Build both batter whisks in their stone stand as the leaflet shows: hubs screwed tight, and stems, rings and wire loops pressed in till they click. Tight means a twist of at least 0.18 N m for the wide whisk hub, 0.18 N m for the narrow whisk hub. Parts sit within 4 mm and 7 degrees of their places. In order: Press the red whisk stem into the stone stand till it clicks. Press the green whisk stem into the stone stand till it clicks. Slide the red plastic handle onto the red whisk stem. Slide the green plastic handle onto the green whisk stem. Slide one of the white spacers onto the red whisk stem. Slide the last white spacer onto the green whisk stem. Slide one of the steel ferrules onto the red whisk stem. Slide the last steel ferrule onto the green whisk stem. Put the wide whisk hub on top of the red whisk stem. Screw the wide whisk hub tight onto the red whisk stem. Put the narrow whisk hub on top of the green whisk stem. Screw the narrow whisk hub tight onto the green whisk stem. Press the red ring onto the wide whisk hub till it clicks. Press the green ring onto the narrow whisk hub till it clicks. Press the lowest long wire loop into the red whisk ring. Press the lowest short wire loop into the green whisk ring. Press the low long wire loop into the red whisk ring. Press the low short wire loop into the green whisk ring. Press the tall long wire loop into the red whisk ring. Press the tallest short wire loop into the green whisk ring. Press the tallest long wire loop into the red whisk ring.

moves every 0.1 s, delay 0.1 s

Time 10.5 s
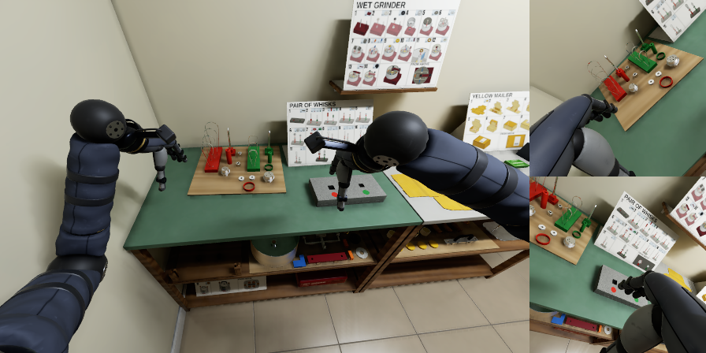C542 R544584336500600500514500599096t515488623i521606624m504606625r487607622l472604602e613564287 L438588354500600500486500401096t515512623i521394624m504394625r487393622l472396602e405604295 E508542

hold
R500498500 L500498500
R500493500e500493500 L500493500e500493500
R500486500e500486500 L500486500e500486499
R500480499e500480500 L500480499e500480500
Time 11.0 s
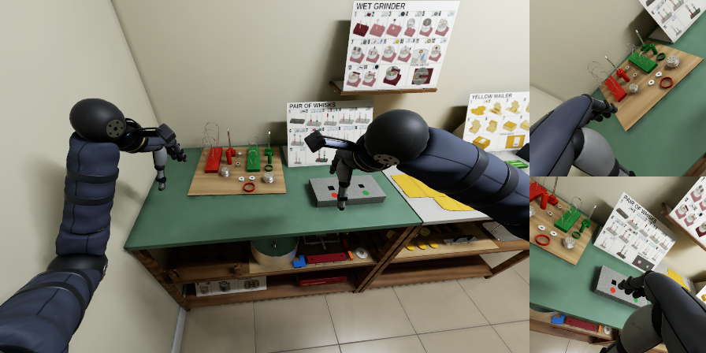C542 R544584336500600500514500599096t515488623i521606624m504606625r487607622l472604602e613565287 L438587354500600500486500401096t515512623i521394624m504394625r487393622l472396602e405604295 E508542

R500476499e500478501 L500475499e500477502
R500474500e499476501 L500474500e500476503
R500477500e500478501 L500477500e500478501
R500480500e500480500 L500480500e500480500
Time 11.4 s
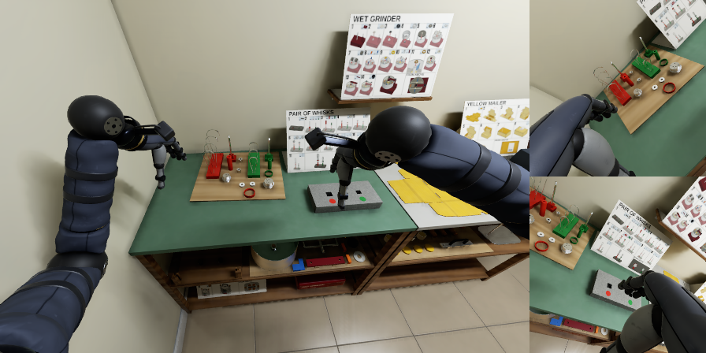C542 R544582336500600500514500599096t515488623i521606624m504606625r487607622l472604602e612564287 L438586355500600500486500401096t515512623i521394624m504394625r487393622l472396602e405604296 E508542

R500480500e500480500 L500480500e500480500
R500480500e500480500 L500480500e500480500
R500480500e500480500 L500480499e500480499
R500479500e500479500 L500480500e500480499
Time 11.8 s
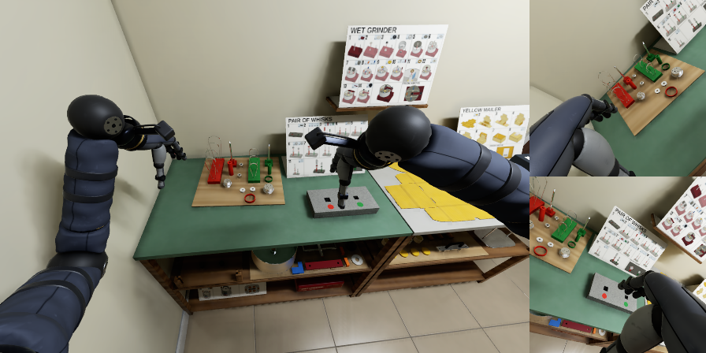C542 R544582336500600500514500599096t515488623i521606624m504606625r487607622l472604602e612564287 L438586355500600500486500401096t515512623i521394624m504394625r487393622l472396602e405604296 E508542

R500479500e500479500 L500479500e500479500
R500479500e500479500 L500479500e500479500
R500479500e500479500 L500479500e500479500
R500481499e501480499 L500481500e500481499
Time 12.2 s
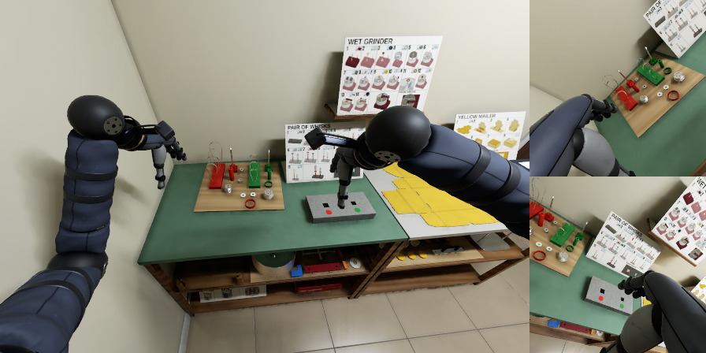C542 R544582336500600500514500599096t515488623i521606624m504606625r487607622l472604602e612564287 L438586355500600500486500401096t515512623i521394624m504394625r487393622l472396602e405604296 E508542

R500486499e501484498 L500486499e500484496
Re501491499 L500493499e499491496
R500499500
hold
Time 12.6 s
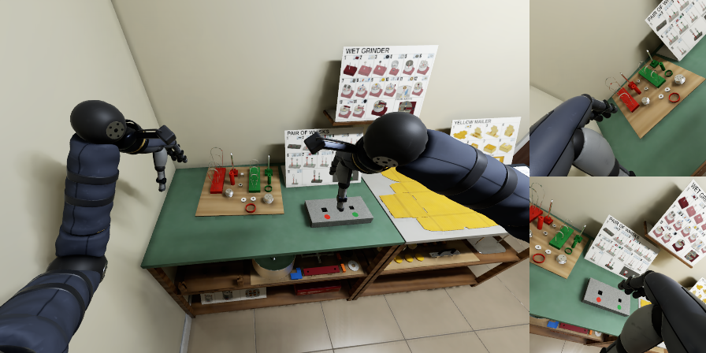C542 R544584336500600500514500599096t515488623i521606624m504606625r487607622l472604602e613564287 L438588354500600500486500401096t515512623i521394624m504394625r487393622l472396602e405604295 E508542

hold
hold
hold
B505500500
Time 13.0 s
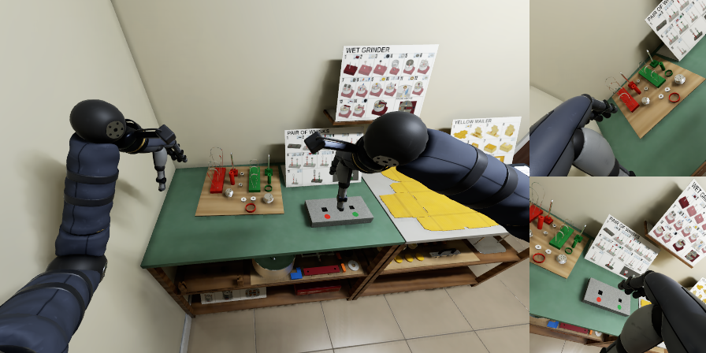C542 R544584336500600500514500599096t515488623i521606624m504606625r487607622l472604602e613564287 L438588354500600500486500401096t515512623i521394624m504394625r487393622l472396602e405604295 E508542

B515500500
B528500500
B541500500
L501503507 B551500500
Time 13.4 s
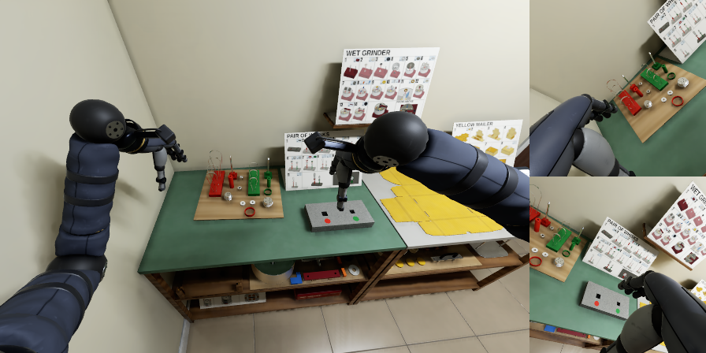C541 R544583336500600501514499599096t515488623i521606624m504606625r487607622l472604602e613564287 L438587355500600501486501401096t515512623i521394624m504394625r487393622l472396602e405604294 E508542

B557500500
B559500500
B559500499
B555500499
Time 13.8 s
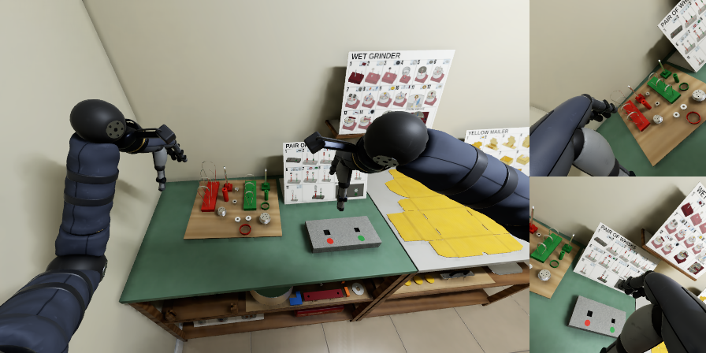C542 R544584336500600500514500599096t515488623i521606624m504606625r487607622l472604602e612564283 L438588354500600500486500401096t515512623i521394624m504394625r487393622l472396602e405604291 E508542

B548500500
B538500500
B526500500
B512500500
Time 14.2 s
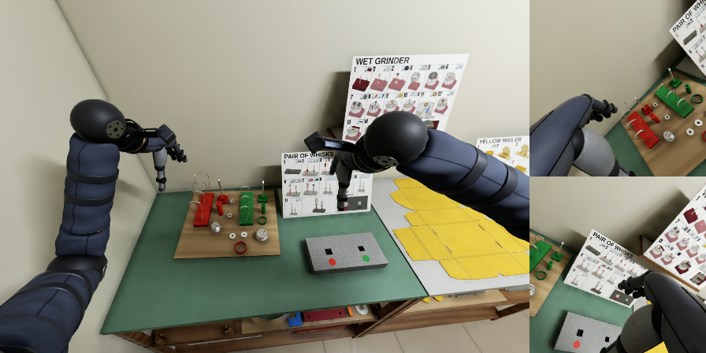C542 R544584336500600499514501599096t515488623i521606624m504606625r487607622l472604602e612564284 L438588354500600500486500401096t515512623i521394624m504394625r487393622l472396602e405603292 E508542

B502500497
B499500492
B499500484
B500500476
